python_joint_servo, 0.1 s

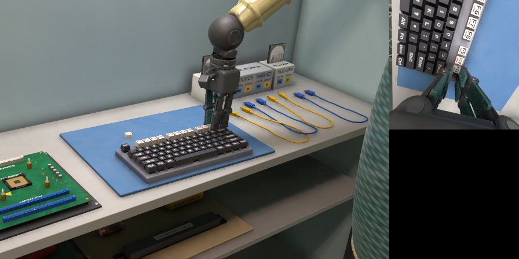R joints 122 30 45 117 -74 -55 -8, 644 -95 50, 0 0 -100, 98 -19 0, 15. Torso joints 583. Base. Camera -138 889 616, 59 -68 -43, -73 -68 8
arm.servo_j([2.122, 0.522, 0.782, 2.034, -1.300, -0.952, -0.146])
arm.gripper.move(0.015)
torso.move(0.583)
base.move(0.000, 0.000, 0.000)

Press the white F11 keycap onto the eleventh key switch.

arm.servo_j([2.123, 0.523, 0.783, 2.033, -1.299, -0.953, -0.148])
arm.gripper.move(0.025)
